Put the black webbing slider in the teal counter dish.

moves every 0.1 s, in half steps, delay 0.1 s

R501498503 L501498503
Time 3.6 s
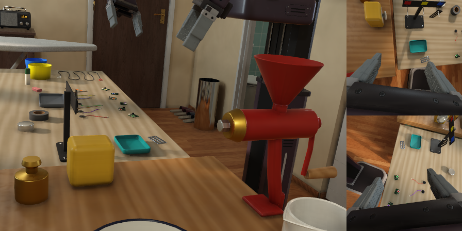C516 R462526579526573437425475439094e478422622 L508521466456590500487493599094e545408497

L500514506500498494500
L497540510499496483500
L487570513493492470500
L477588512486488466500
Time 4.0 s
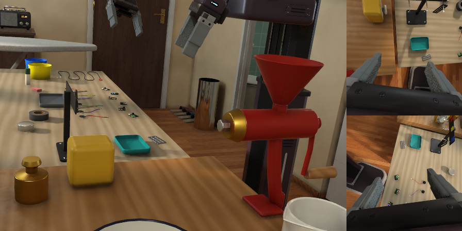C516 R463526579526573437425475439094e478422622 L506529467467594498483496599094e539412495

L463594511474486469500
L450588511466486476462
L438574518462488488500
Re498502499 L427558525461492502500e473596590
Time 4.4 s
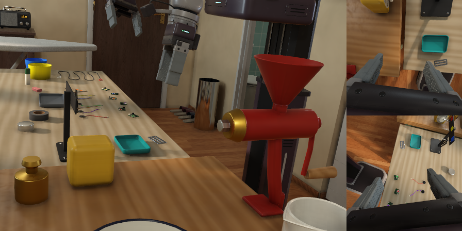C516 R462526579526573437425475439094e479422622 L496548469485596476475520595057e524429503

Re496502499 L418546532463496515500e493594592
Re496502499 L411538542469500526500e503590587
Re496502499 L409530554474502534500e503578577
Re496502499 L409522567481506540500e493562561
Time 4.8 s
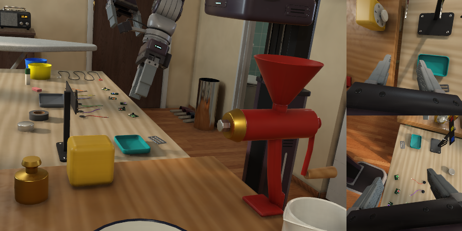C516 R462526579526573437425475439094e478422622 L478557478472585456469536588056e522447520

L413516579488510542500e484548549
Re500502500 L420512590497512543500e481542544
Re498502499 L434508586502512540500e482536536
L451504572504512533500e483524526
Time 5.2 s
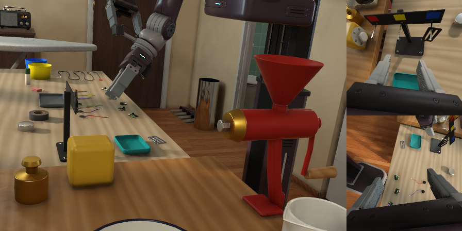C516 R462526579526573437425475439094e478422622 L461560494447572454465531589056e518455529

L472502548506508521500e487516515
L488500523503504511500e494506506
L500498506501502504500e500502500
Le503500499
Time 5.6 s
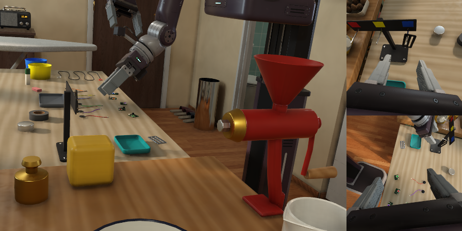C516 R462526579526573437425475439094e478422622 L458561501439567458466526590056e516457532

hold
hold
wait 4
L481504494501498496500
L458510486503496490500
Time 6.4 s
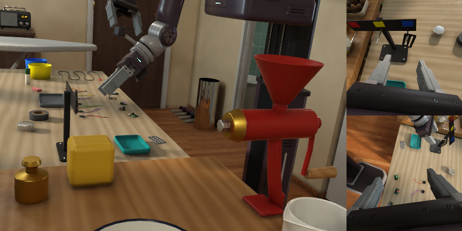C516 R462526579526573437425475439094e478422622 L457561500439567458466526590056e515457531

L445512482506496489500
L449514483506498489500
L457510484502498492500
L471506486
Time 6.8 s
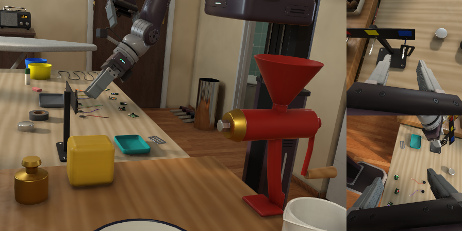C516 R462526579526573437425475439094e478422622 L446564497445573459466526590056e508461529

L482502492
L491500495
hold
hold
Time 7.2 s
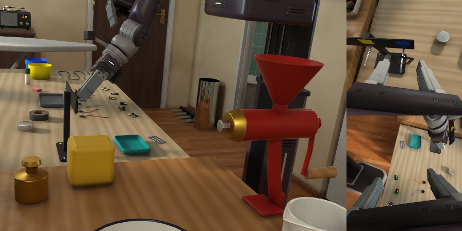C516 R462526579526573437425475439094e478422622 L442565495446573458466526590056e506462528

L502500501500500500465
hold
hold
hold
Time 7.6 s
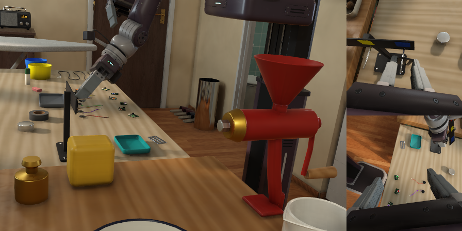C516 R462526579526573437425475439094e478422622 L442566495446573458466526590029e506462528

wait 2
L507494504
L513490506
L522488511
L531488514
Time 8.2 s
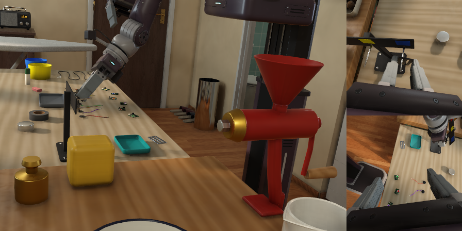C516 R462526579526573437425475439094e478422622 L444565495446573458466526590029e507461529

L544490519
L551492519498502499500
L546496515487512487500
L541500509474526470500
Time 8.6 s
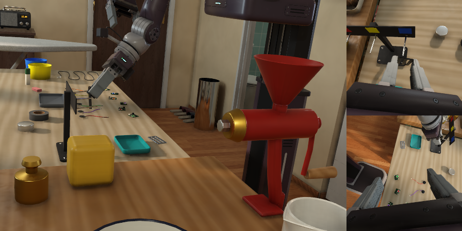C516 R462526579526573437425475439094e478422622 L453563499446573458467527590029e511457531

L546508502463538452500
L549512497458548442500
L552520494456552435500
L552526489458554434500
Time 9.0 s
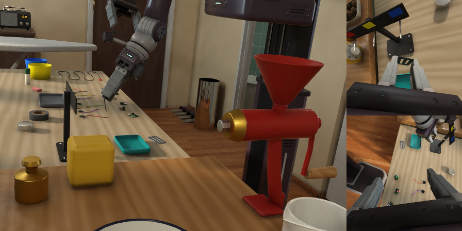C516 R462526579526573437425475439094e478422622 L462565499459578452508555583029e505454532

L549532484463556431500
L545534483468556429500
L541536484473556426500
L536538486477556427500
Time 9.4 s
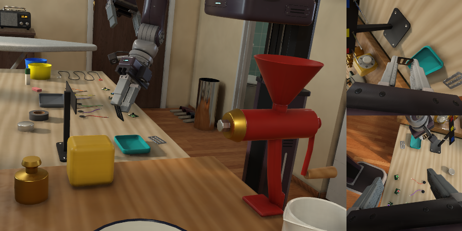C516 R462526579526573437425475439094e478422622 L471572496478580444565555553029e497459532

L529542488480556424500
L524542491486554428500
L516536495491546438500
L511526497496534454500
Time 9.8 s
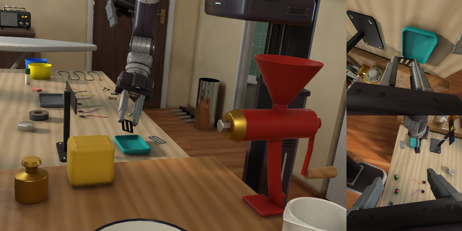C516 R462526579526573437425475439094e478422622 L477581493497579438598515516029e491469532

L506514500499518477500
L504502501501506492500
hold
L502498501
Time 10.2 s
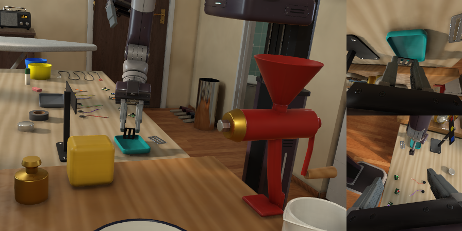C516 R462526579526573437425475439094e478422622 L478584493503578438600500504029e490471532

L502502501
L506516500
L511530499
L509530499
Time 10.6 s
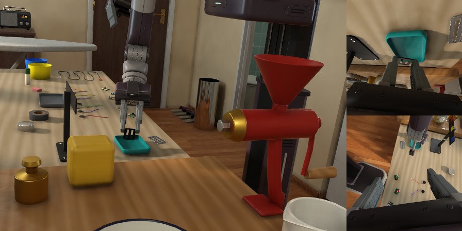C516 R462526579526573437425475439094e478422622 L478586493503578438600500505029e490475532

L504522501
L502512501
L502506501
L502502501
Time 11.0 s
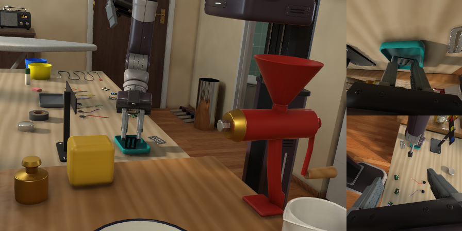C516 R462526579526573437425475439094e478422622 L479591493503578438600500505029e491478532

hold
hold
hold
L502498501500500500510
L502498501500500500507
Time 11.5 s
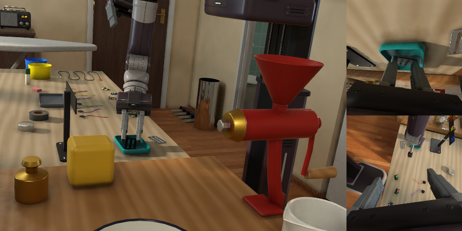C516 R462526579526573437425475439094e478422622 L479591493503578438600500504029e491478532

hold
hold
L501484503
L503462505
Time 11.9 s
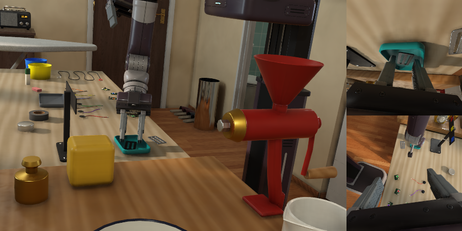C516 R462526579526573437425475439094e478422622 L479591493503578438600500504036e491477532

L501434515
L501412530
L500406540498500499540
L501416542498500499540
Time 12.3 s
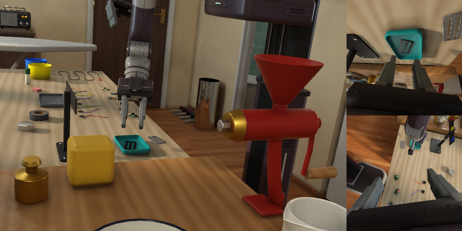C516 R462526579526573437425475439094e478422622 L478577497502578438600500504037e489461537

L502442534498498499530
L501472515
L501492503
hold
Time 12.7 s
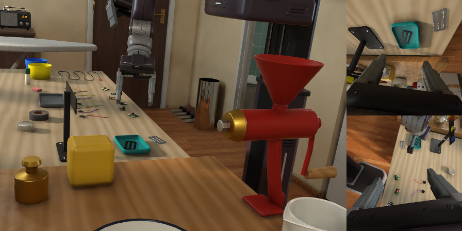C516 R462526580526573437425475439094e478422622 L478567503502578437600500504076e489454541

hold
hold
hold
hold
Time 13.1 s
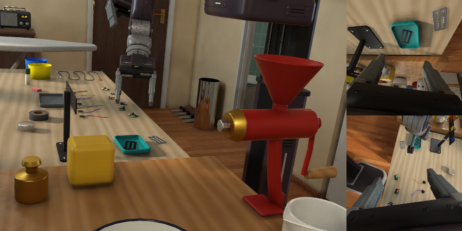C516 R462526579526573437425475439094e478422622 L478567503503578437600500505080e489454541

hold
hold
hold
hold
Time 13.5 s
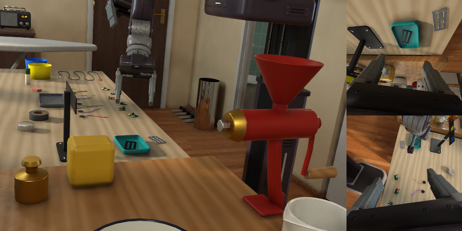C516 R462526579526573437425475439094e478422622 L478567503503578437600500505080e489454541

hold
hold
hold
hold
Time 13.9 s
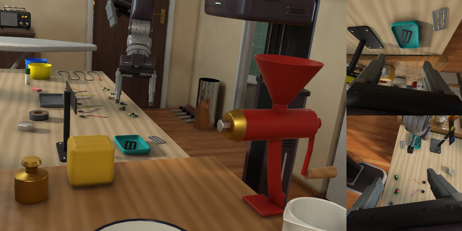C516 R462526579526573437425475439094e478422622 L478567503503578437600500505080e489454541

done
